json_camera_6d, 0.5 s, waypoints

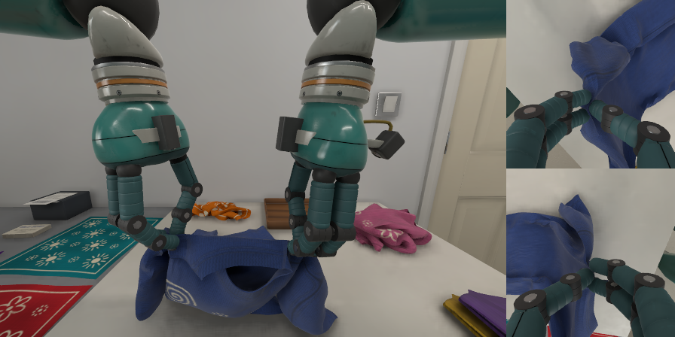R 57 82 208, -10 96 26, 18 27 -94, 0, tips 0 -6 144, 12 7 146, -12 4 145. L -99 76 219, 10 96 27, 51 -28 81, 0, tips 0 7 143, 12 -7 145, -12 -8 145. Base. Head 0 12. Camera 1098, 0 -98 -21
{"right": {"position": [0.057, 0.082, 0.208], "rotation": [0.978, 0.050, 0.203, 0.182, 0.273, -0.945], "gripper": 0.000, "thumb": [0.000, -0.006, 0.144], "index": [0.012, 0.007, 0.146], "middle": [-0.012, 0.004, 0.145]}, "left": {"position": [-0.099, 0.076, 0.219], "rotation": [-0.854, -0.057, 0.517, 0.511, -0.277, 0.814], "gripper": 0.000, "thumb": [0.000, 0.007, 0.143], "index": [0.012, -0.007, 0.145], "middle": [-0.012, -0.008, 0.145]}, "base": [0.000, 0.000, 0.000], "head": [0.001, 0.209]}

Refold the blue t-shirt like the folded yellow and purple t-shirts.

{"right": {"position": [0.053, 0.144, 0.169], "rotation": [0.977, 0.068, 0.201, 0.181, 0.226, -0.957], "gripper": 0.000, "thumb": [0.000, 0.003, 0.139], "index": [0.012, -0.002, 0.143], "middle": [-0.012, 0.000, 0.142]}, "left": {"position": [-0.105, 0.142, 0.178], "rotation": [-0.889, -0.009, 0.457, 0.445, -0.240, 0.863], "gripper": 0.000, "thumb": [0.000, 0.000, 0.140], "index": [0.012, -0.001, 0.142], "middle": [-0.012, -0.001, 0.142]}, "base": [0.000, 0.000, 0.000], "head": [0.001, 0.209]}
